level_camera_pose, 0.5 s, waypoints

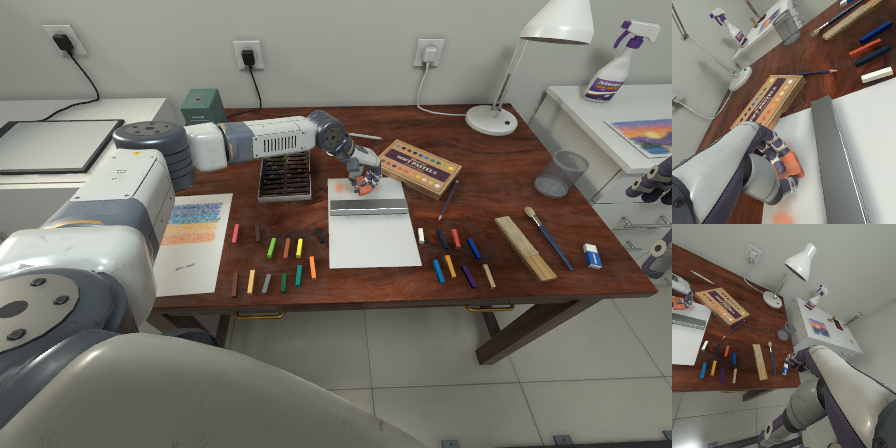R 338 244 196, 0 100 0, 47 0 88, 96, tips 15 -12 123, 21 106 124, 4 106 125, -13 107 122, -28 104 102. L 77 556 581, 0 100 0, -90 1 -43, 19, tips 15 -25 125, 21 -70 126, 5 -49 122, -12 -69 122, -17 -32 72. Base. Camera 1324, 0 78 63, 100 0 0
R584561299500600500547500588096t500500500i500500500m500500500r500500500l500500500 L519639395500600500410501457019t500500500i500500500m500500500r500500500l500500500 B500500500

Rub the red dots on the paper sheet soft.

L519639400500600500410500457018t500498500i500502500m500497502r500501500
